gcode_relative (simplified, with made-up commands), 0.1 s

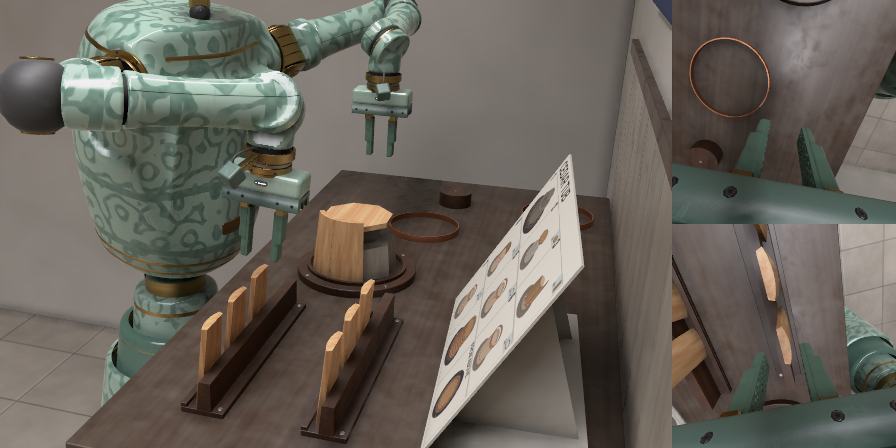R 434 -277 149, -10 -3 -99, -96 -26 10, 34. L 338 247 157, -1 -1 -100, -96 -26 1, 30. Base. Camera 1056 -1100 586, -48 80 -36, 85 52 2

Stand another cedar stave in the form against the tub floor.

T1 G91 G1 X-0.9 Y-0.1 Z-6.5
